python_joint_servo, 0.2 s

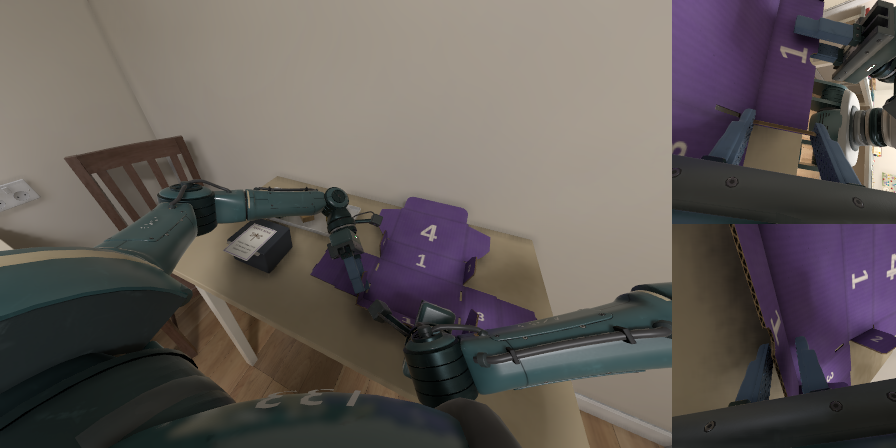R joints 94 9 -118 127 41 -88 36, 371 -8 30, 64 3 -76, 76 3 64, 25. L joints 70 46 -87 83 136 -85 -41, 390 133 48, -56 -65 -51, -66 -3 75, 60. Torso joints 329. Base. Camera 104 41 468, 68 37 -64, 48 -88 0
right.servo_j([1.635, 0.155, -2.059, 2.222, 0.711, -1.536, 0.631])
right.gripper.move(0.025)
left.servo_j([1.219, 0.795, -1.517, 1.457, 2.382, -1.484, -0.709])
left.gripper.move(0.060)
torso.move(0.329)
base.move(0.000, 0.000, 0.000)

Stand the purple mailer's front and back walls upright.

right.servo_j([1.633, 0.155, -2.063, 2.226, 0.699, -1.541, 0.639])
right.gripper.move(0.017)
left.servo_j([1.218, 0.793, -1.519, 1.454, 2.380, -1.483, -0.707])
left.gripper.move(0.054)
